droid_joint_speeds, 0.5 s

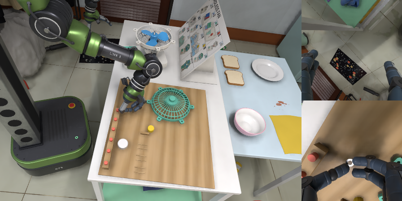R joints 18 15 55 -24 -101 -37, 437 -380 816, 1 0 -100, 94 35 1, 4, tips 0 -13 128, 12 10 131, -12 7 130. L joints 14 0 62 0 -80 1, 420 307 749, 37 11 -92, -89 -25 -39, 126, tips 0 75 145, 12 -74 147, -12 -74 147. Torso joints 806. Base. Camera 258 -885 1578, 28 55 -79, 94 -32 11

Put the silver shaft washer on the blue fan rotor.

[0.00, 0.00, -0.01, 0.00, 0.01, 0.01, 1.00, 0.000, 0.000, 0.000, 0.000, 0.000, 0.000, 0.000, 0.000, 0.000, 0.00, 0.00, 0.00, 0.00, 0.00, 0.00, 0.00, 0.000, 0.000, 0.000, 0.000, 0.000, 0.000, 0.000, 0.000, 0.000, 0.000, 0.000, 0.000, 0.000]
